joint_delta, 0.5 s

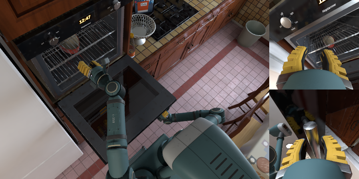R joints 101 84 45 134 -136 -83 46, 302 -252 1065, 33 34 88, 94 0 -35, 40. L joints -39 10 0 89 -85 41 37, 594 41 1531, 98 0 -18, -10 -81 -57, 38. Torso joints 159. Camera 114 283 2302, 29 -37 -89, -68 -73 8

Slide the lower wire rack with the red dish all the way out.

R545481420437483460563499 L500573478598328491546499
